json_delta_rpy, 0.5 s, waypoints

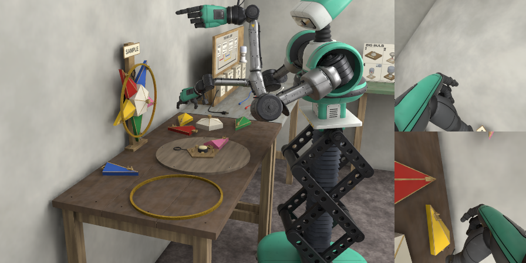R 585 -443 92, 4 -64 -77, 100 4 1, 52, tips 15 1 124, 15 92 126, 6 44 74, -10 41 66, -21 39 59. L 554 158 610, 77 -63 -13, -64 -76 -10, 72, tips 15 12 123, 15 -106 124, 6 -44 74, -10 -40 66, -21 -39 60. Base. Camera 522 1765 720, 0 -95 -33, -100 0 0

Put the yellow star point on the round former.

{"right": {"position": {"x": 14.0, "y": -32.8, "z": -42.5}, "rotation": {"roll": -0.6, "pitch": 0.1, "yaw": -13.3}, "thumb": {"thumb_x": 0.0, "thumb_y": -0.2, "thumb_z": 0.0}, "index": {"index_x": 0.0, "index_y": 0.2, "index_z": 0.0}, "middle": {"middle_x": 0.0, "middle_y": -0.5, "middle_z": 0.0}, "ring": {"ring_x": 0.0, "ring_y": -0.1, "ring_z": -0.9}, "little": {"little_x": 0.2, "little_y": 0.0, "little_z": 0.1}}, "left": {"position": {"x": 0.1, "y": 0.0, "z": -0.1}, "rotation": {"roll": 0.0, "pitch": -0.1, "yaw": 0.0}, "thumb": {"thumb_x": -0.1, "thumb_y": -0.3, "thumb_z": 0.1}, "index": {"index_x": 0.3, "index_y": 0.0, "index_z": 0.5}, "middle": {"middle_x": 0.0, "middle_y": 0.0, "middle_z": -0.1}, "ring": {"ring_x": -0.1, "ring_y": -0.2, "ring_z": -0.2}, "little": {"little_x": 0.3, "little_y": 0.1, "little_z": 0.0}}, "base": {"forward": 0.1, "left": 0.0, "turn_left": 0.0}}
